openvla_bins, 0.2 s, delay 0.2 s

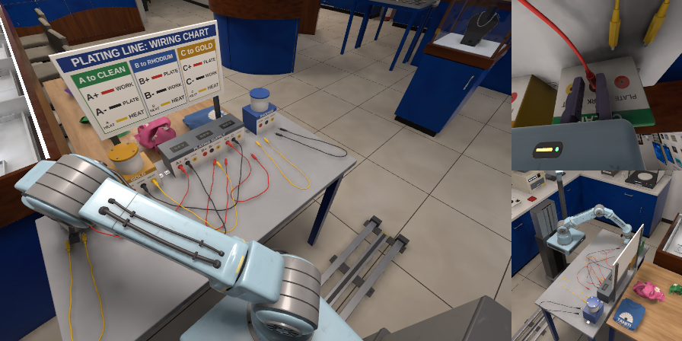R -565 160 751, -18 51 84, -75 48 -45, 19. Base. Camera 714, 0 -69 -73

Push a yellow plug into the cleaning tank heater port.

128 137 101 129 133 134 77 128 128 128
